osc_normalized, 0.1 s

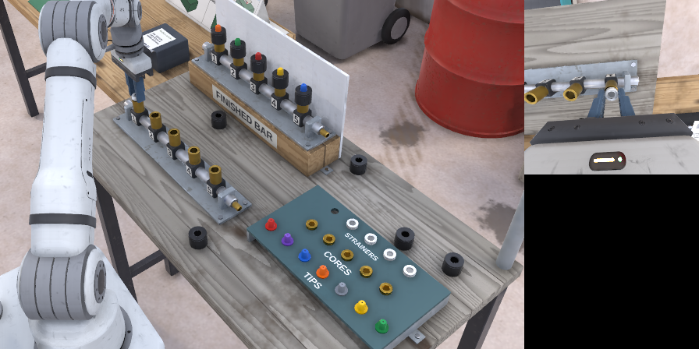R 441 531 105, -1 0 -100, -6 100 0, 23. Base. Camera -29 -668 1048, 41 59 -70, 82 -58 -1

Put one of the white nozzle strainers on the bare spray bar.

[-0.003, -0.004, -0.001, 0.000, 0.000, 0.000, 1.00, 0.000, 0.000, 0.000]
